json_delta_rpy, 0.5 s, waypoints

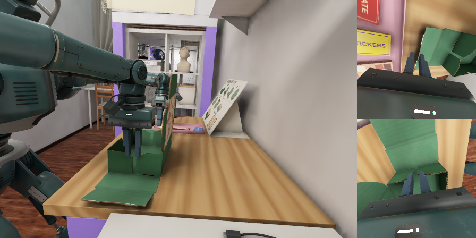R 456 -122 74, 1 1 -100, -100 6 -1, 17. L 474 272 52, -4 -34 -94, -5 -94 34, 13. Base. Camera 590 -614 285, -3 97 -23, 100 4 5

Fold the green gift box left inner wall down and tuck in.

{"right": {"position": {"x": -0.2, "y": -1.3, "z": -8.7}, "rotation": {"roll": -0.2, "pitch": 0.5, "yaw": 0.1}, "grip": 0.17}, "left": {"position": {"x": 1.1, "y": 0.9, "z": -2.0}}, "base": {"forward": -0.1, "left": 0.0, "turn_left": 0.0}}
